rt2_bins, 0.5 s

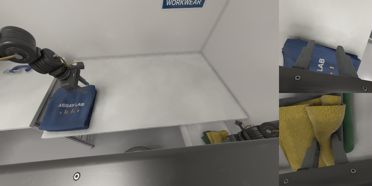R 195 -604 702, 0 9 -100, 1 -100 -9, 23. L 494 261 1012, 14 -26 -96, -99 -1 -14, 41. Base. Head -5 55. Camera 122 -7 1455, 57 -5 -82, -9 -100 0

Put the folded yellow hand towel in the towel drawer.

0 128 119 128 121 127 128 135 128 128 128 128 128 128 160 128 128 128 128 128
